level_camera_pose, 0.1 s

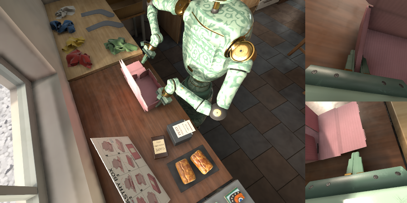R -108 895 900, -54 78 -31, -50 0 87, 0. L -5 924 519, -50 85 -16, -49 -12 86, 9. Base. Camera 950, -3 86 51, 100 4 0
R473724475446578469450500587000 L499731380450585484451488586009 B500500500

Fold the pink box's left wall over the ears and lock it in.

R473729478442575467450500587000 L499731380448584485451486586000
